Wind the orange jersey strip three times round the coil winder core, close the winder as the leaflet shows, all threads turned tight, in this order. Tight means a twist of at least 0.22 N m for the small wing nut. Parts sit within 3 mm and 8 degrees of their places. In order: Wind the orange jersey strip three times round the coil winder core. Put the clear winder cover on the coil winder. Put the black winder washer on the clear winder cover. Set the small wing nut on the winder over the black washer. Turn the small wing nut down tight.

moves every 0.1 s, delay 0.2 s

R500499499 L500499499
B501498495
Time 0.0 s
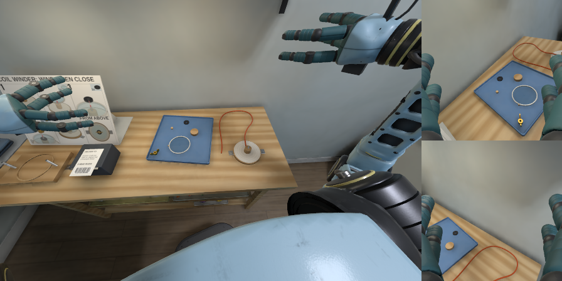C553 R554528342441517579579492561112t519434631i519566631m481566631r481434631e600592288 L414556323569519570567521429112t519566631i519434631m481434631r481566631e393595227

B503493481
B506485464
B509479448
B511475439
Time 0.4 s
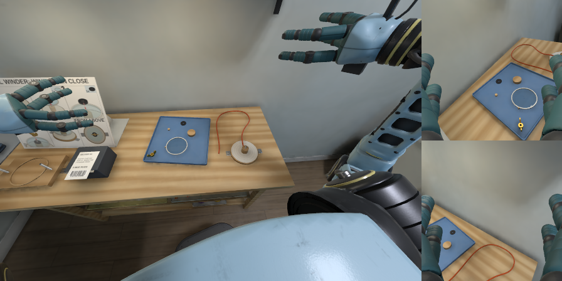C553 R554527342441517579579492561112t519434631i519566631m481566631r481434631e599592290 L414556323569519570567520429112t519566631i519434631m481434631r481566631e394595226

B511474435
B510474437
R500499496 L500499496 B509478446
B507484460
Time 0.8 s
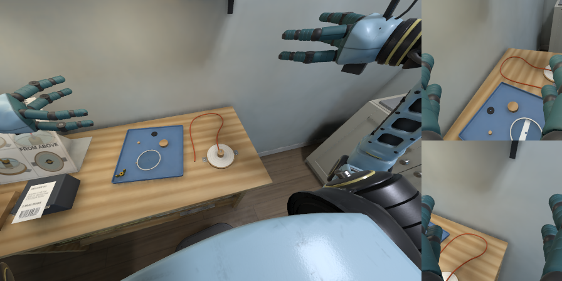C553 R553528342441517579579492561112t519434631i519566631m481566631r481434631e597592289 L414556323569519570567520429112t519566631i519434631m481434631r481566631e392594223

B504491477
hold
hold
hold
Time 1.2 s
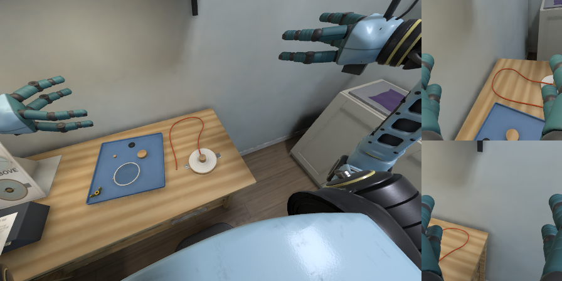C553 R553528342441517579579492561112t519434631i519566631m481566631r481434631e598592288 L414556322569519570567521429112t519566631i519434631m481434631r481566631e392595226

hold
hold
hold
hold
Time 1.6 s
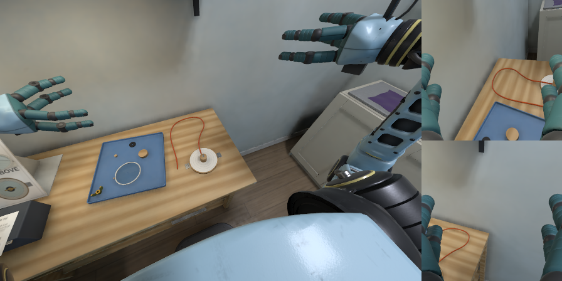C553 R554528342441517579579492561112t519434631i519566631m481566631r481434631e600592288 L414556323569519570567520429112t519566631i519434631m481434631r481566631e394595228

hold
hold
hold
hold
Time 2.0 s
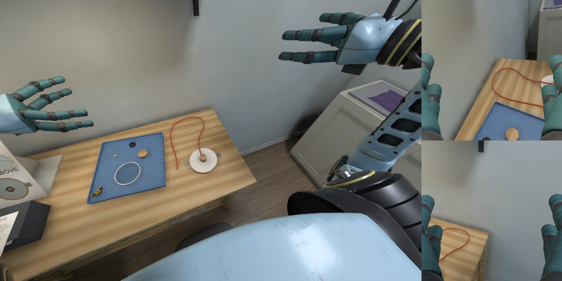C553 R553528342441517579579492561112t519434631i519566631m481566631r481434631e600592288 L414556323569519570567520429112t519566631i519434631m481434631r481566631e393595227

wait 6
R496507503493502504500t500506500i500494500m500494500r500506500 L497506496494495500500
R491516509484504509500t500512500i500488500m500488500r500512500 L494514494487488501500
R485528516473507516500t500511500i500489500m500489500r500511500 L489525490478479501500
R481537522465511521500t500511500i500489500m500489500r500511500 L486533487471471501500
R476544526458515526500t500511500i500489500m500489500r500511500 L482541485467463501500e485483463
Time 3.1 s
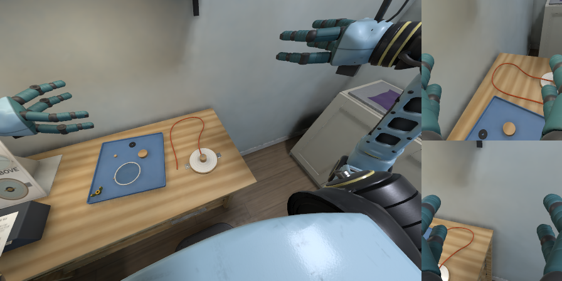C553 R552531344442522578581502559099t519443631i519558632m481558632r481442632e600592288 L413559322563525573572515432112t519566631i519434631m481434631r481566631e393594225

R473548528453520528500t500511495i500489497m500489497r500511497 L481545484466457500500e486481469
R469550528451524528500t500511489i500490492m500490492r500510492 L480548484469452500500e488481476
R467551527451528527500t500514484i500486485m500486485r500514485 L480548485472449501500e490484489
R465550525452531525500t500508496i500491497m500491497r500509497e504471523 L480546485477448502500e494490501
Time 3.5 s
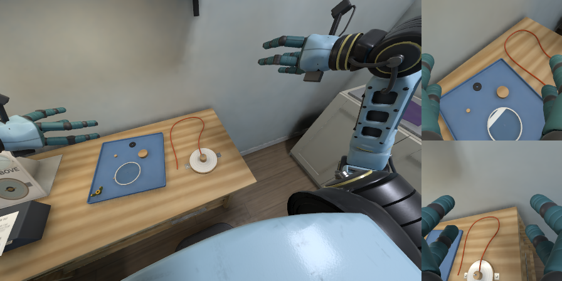C553 R544545353445541573581548534072t519457629i519545630m481545630r481455630e602590288 L407573318532553578593496465112t519566631i519434631m481434631r481566631e388590214

R463549522454534524500t500509499i500482495m500482495r500518495e495473530 L481542486481450503500e498498512
R460548518455538522500t500503496i500496494m500496494r500504494e482481537 L484536488486457503500
R457547514457541520500t500501494i500501493m500501493r500499493e466494541 L488528490491466503500
R453545510458543518500i500504494m500504494r500496494e450504543 L492517493495478503500
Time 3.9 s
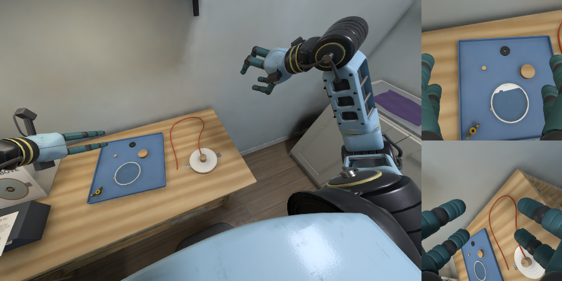C553 R532562361453564561565572475043t519470620i519529622m481529622r481471622e604581295 L399589313489573567598495521112t519566631i519434631m481434631r481566631e386586212

R449542505460545516500t500503498i500496498m500496498r500504498e444506540
R446540499462547513500t500512494i500482492m500482492r500518492e446497537 L499503498499495501500
R443539493464549510500t500499500i500500499m500500499r500500499e451487534
R442538488466551507500e453481531
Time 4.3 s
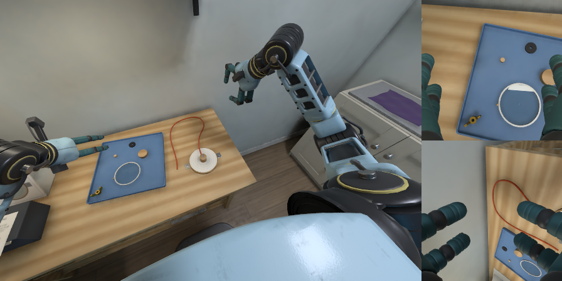C553 R518577364465582546525555421041t519472614i519529615m481529615r481471615e591580307 L396595311471576558590500544112t519566631i519434631m481434631r481566631e387588216

R441538483468553505500e451478528
R440536477471555502500e448477524
R439535470473555500500e445476520
R440534464475555497500e443475516
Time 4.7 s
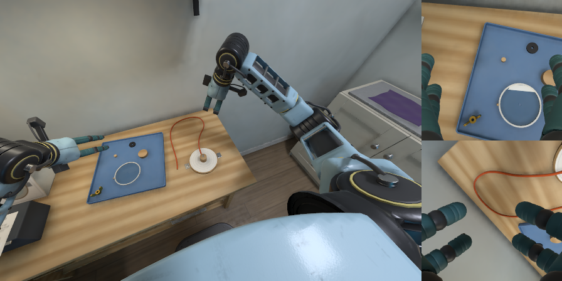C553 R500590360479594528470521407043t519470614i519529614m481529614r481471614e575576318 L396595311471576558589500545112t519566631i519434631m481434631r481566631e387588216

R441532460478553495500e440480510
R441531459482547494500e436491502
R442530460487538494500e436499495
R451535468492524496500e449509490
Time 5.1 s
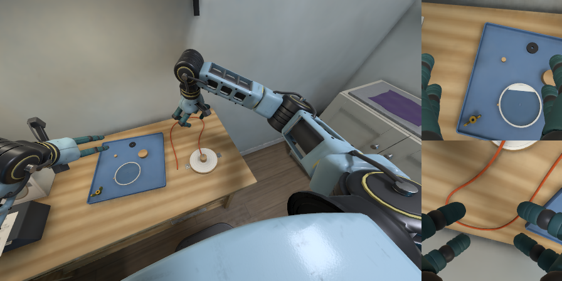C553 R481602349494599509422501438045t519469614i519530614m481530614r481470614e557569323 L397595311471576558589500545112t519566631i519434631m481434631r481566631e387588216

R464540478
R480540487
R491534494
R497522497
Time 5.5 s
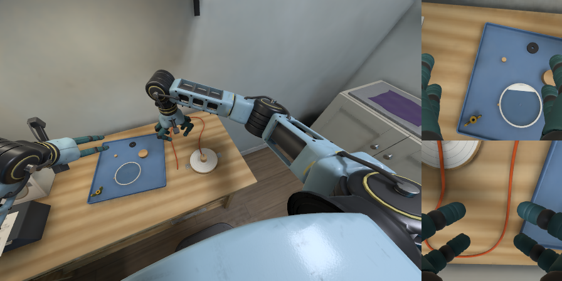C553 R466614340501600500408501461045t519469614i519530614m481530614r481470614e540570322 L397595311471576558589500545112t519566631i519434631m481434631r481566631e388588216

R500511499500500501500
hold
R501501499
L501499499
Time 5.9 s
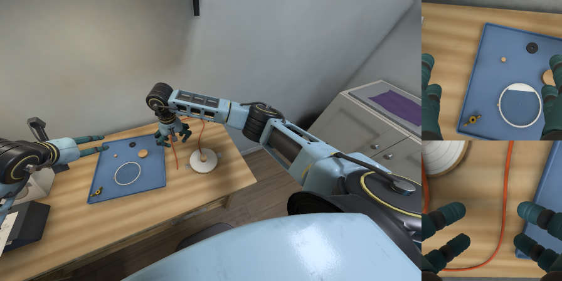C553 R464621339500600500408500461045t519469614i519530614m481530614r481470614e538573320 L397595311471576558589500545112t519566631i519434631m481434631r481566631e387588216

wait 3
R502499499 L502499499
R503499499
hold
R502499499 L502499499
hold
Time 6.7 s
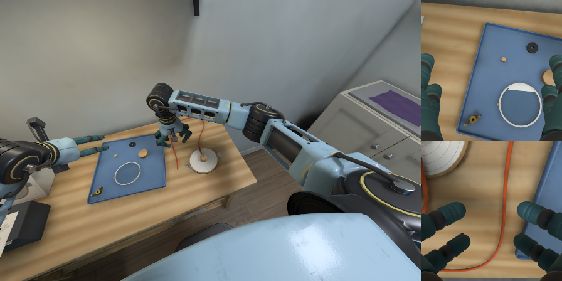C553 R464621338500600500408500461045t519469614i519530614m481530614r481470614e538574320 L397595311471576558589500545112t519566631i519434631m481434631r481566631e387588216

hold
R501509499
R500520499 L501499499
R500534498
R500541498
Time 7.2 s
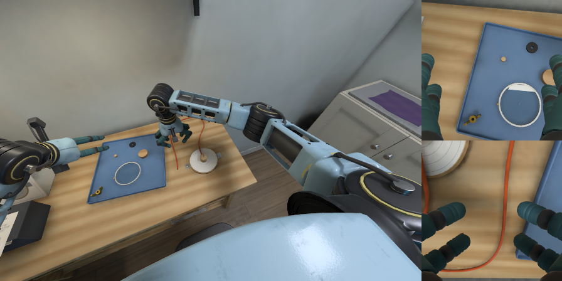C553 R465621338500600500408500461045t519469614i519530614m481530614r481470614e539574320 L397595311471576558589500545112t519566631i519434631m481434631r481566631e387588216

R500540498
R502532499
R508520502
R516511505
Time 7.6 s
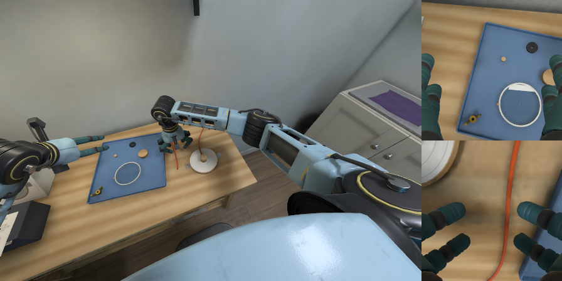C553 R464633338501600500408500461045t519469614i519530614m481530614r481470614e538578318 L397595311471576558589500545112t519566631i519434631m481434631r481566631e387588216

R520505507
R520502507
R514501505
hold
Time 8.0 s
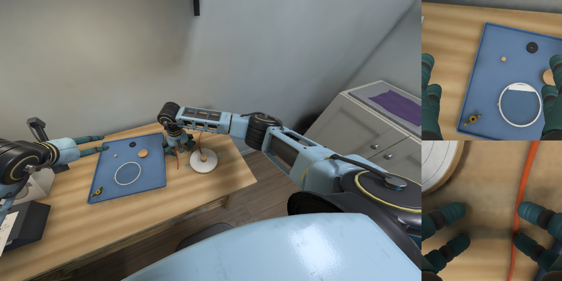C553 R468638339500600500408500461045t519469614i519530614m481530614r481470614e541580318 L397595311471576558589500545112t519566631i519434631m481434631r481566631e387588216

R504500501
hold
hold
R498496498t500504496i500495496m500495496r500504496
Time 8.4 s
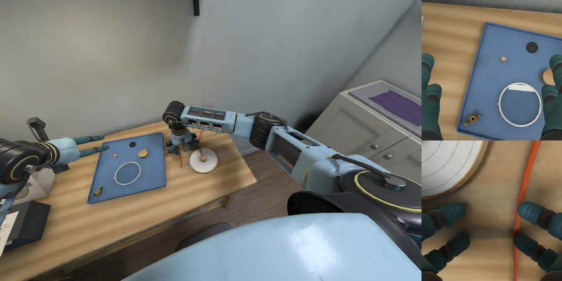C553 R471638341500600500408500461045t519469614i519530614m481531614r481470614e544581318 L397595311471576558589500545112t519566631i519434631m481434631r481566631e387588216

R494492495t500509495i500491495m500491495r500509495
R490489488t500509495i500491495m500491495
R489488482t500509497i500491497m500491497r500509497
R490489480t500503498i500496497m500496497r500504497
R492492481t500507496i500489494m500489494r500511493
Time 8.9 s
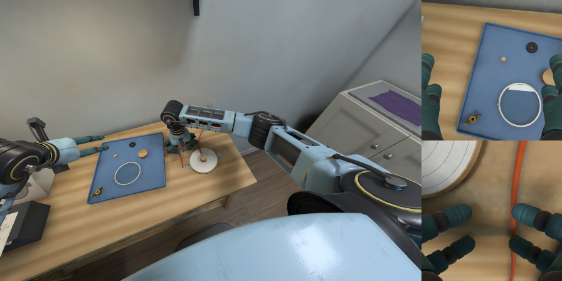C553 R469637339500600500408500461030t519477610i519523610m481523610r481476610e543580318 L397595311471576558589500545112t519566631i519434631m481434631r481566631e387588216

R495499487t500502499i500496498m500496498r500505498
R498506493t500507496i500490494m500490494r500511494
R500507497t500501501i500499501m500499501r500501501
Rt500498503i500504504m500504504r500496504
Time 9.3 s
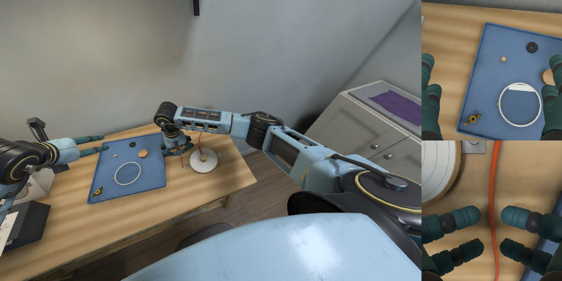C553 R466634334500600500408500461015t519484607i519514606m481515606r481486606e541580318 L397595311471576558589500545112t519566631i519434631m481434631r481566631e387588216

hold
hold
hold
R501504501500499500500
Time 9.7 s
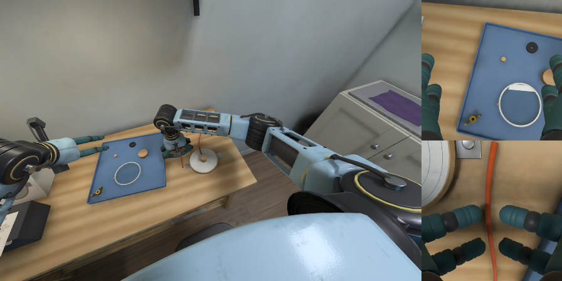C553 R466636333500600500408500461016t519484609i519515608m481515608r481485608e541581317 L397595311471576558589500545112t519566631i519434631m481434631r481566631e387588216

R502509502500498500500
R502513502500497500500
R503513502500497500500
R502509501
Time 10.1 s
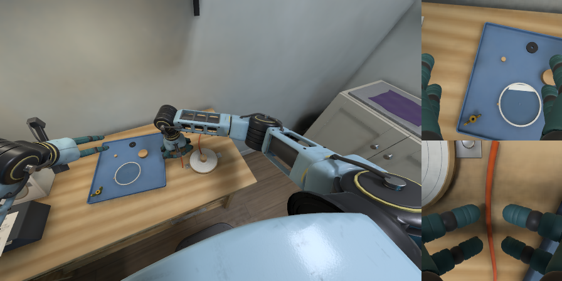C553 R466637333500600500408500461018t519483609i519517609m481517609r481483609e540581317 L397595311471576558589500545112t519566631i519434631m481434631r481566631e387588216

hold
hold
hold
Rr500499500
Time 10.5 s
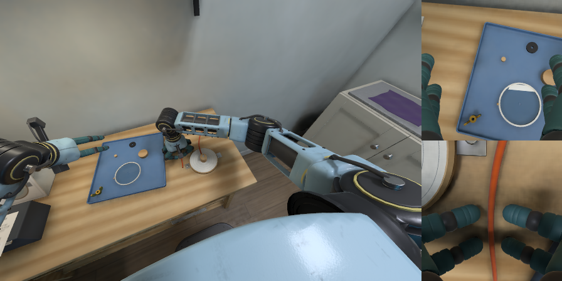C553 R466640334500600500409500458018t519483609i519517609m481517609r481483609e540582317 L397595311471576558589500545112t519566631i519434631m481434631r481566631e387588216

hold
Rt500505500i500495500m500495500r500505500
Rr500505500
Rt500505500i500495500m500495500r500505500
Rt500505500i500495500m500495500r500505500
Rt500505500i500495500m500495500r500505500
